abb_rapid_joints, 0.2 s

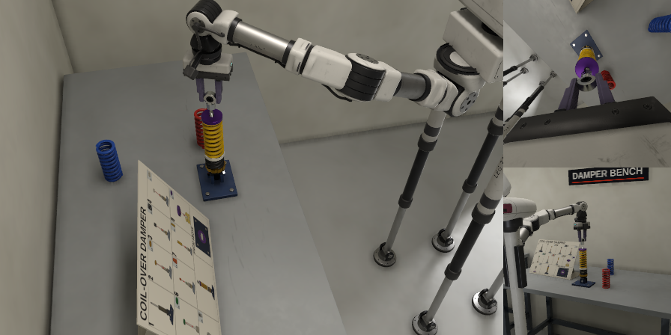R joints -17 117 95 56 65 101 -103, 848 -145 1100, 0 0 -100, 89 -46 0, 32. Torso joints 601. Base. Camera 1057 861 1937, -20 -65 -73, -95 30 0
MoveAbsJ [-16.5,116.8,95.0,55.6,65.0,100.8,-102.7], vmax, fine, tool0;
g_MoveTo 31.6;
Set_torso [600.9];
Set_base [0.0,0.0,0.0];

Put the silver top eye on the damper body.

MoveAbsJ [-17.3,116.1,95.1,57.3,65.2,99.6,-103.4], vmax, fine, tool0;
g_MoveTo 0.1;
